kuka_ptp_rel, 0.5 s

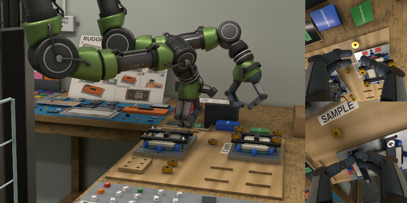R joints -41 7 89 25 -61 142, 425 141 62, 1 5 -100, -27 -96 -5, 1, tips 0 -11 130, 12 8 130, -12 8 131. L joints 13 8 94 24 -70 142, 569 294 98, 0 0 -100, 92 -39 0, 17, tips 0 18 130, 12 -16 131, -12 -16 131. Torso joints 731. Base. Camera 669 -1224 411, -25 95 -20, 97 26 3

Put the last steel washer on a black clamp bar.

R: PTP_REL {A1 0.21, A2 0.19, A3 -2.70, A4 1.05, A5 1.89, A6 -1.96}
R: GRIP(0.0)
L: GRIP(17.2)
